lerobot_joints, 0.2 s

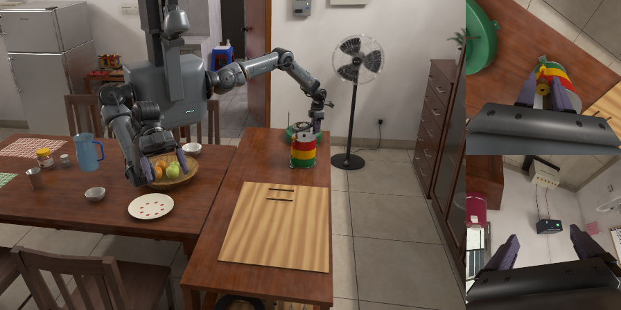R joints 49 -3 2 103 -16 -101 13, 674 -224 567, 78 0 -62, 0 100 0, 94. L joints 28 104 -122 59 5 44 -22, -45 850 189, 0 0 -100, 95 -30 0, 29. Torso joints 509. Base. Camera 1670 -490 1144, -80 38 -46, 44 90 -3
{"right_j1.pos": 49.2, "right_j2.pos": -3.2, "right_j3.pos": 2.3, "right_j4.pos": 103.1, "right_j5.pos": -16.1, "right_j6.pos": -101.0, "right_j7.pos": 13.3, "right_grip.pos": 100, "left_j1.pos": 27.6, "left_j2.pos": 104.4, "left_j3.pos": -121.9, "left_j4.pos": 59.0, "left_j5.pos": 4.8, "left_j6.pos": 43.8, "left_j7.pos": -21.9, "left_grip.pos": 30, "t1.pos": 509.1, "forward.pos": 0.0, "left.pos": 0.0, "turn_left.pos": 0.0}

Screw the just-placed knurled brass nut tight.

{"right_j1.pos": 49.2, "right_j2.pos": -3.2, "right_j3.pos": 2.3, "right_j4.pos": 103.1, "right_j5.pos": -16.1, "right_j6.pos": -101.0, "right_j7.pos": 13.3, "right_grip.pos": 100, "left_j1.pos": 36.4, "left_j2.pos": 105.8, "left_j3.pos": -124.5, "left_j4.pos": 58.7, "left_j5.pos": -3.9, "left_j6.pos": 43.9, "left_j7.pos": -0.8, "left_grip.pos": 42, "t1.pos": 509.1, "forward.pos": 0.0, "left.pos": 0.0, "turn_left.pos": 0.0}
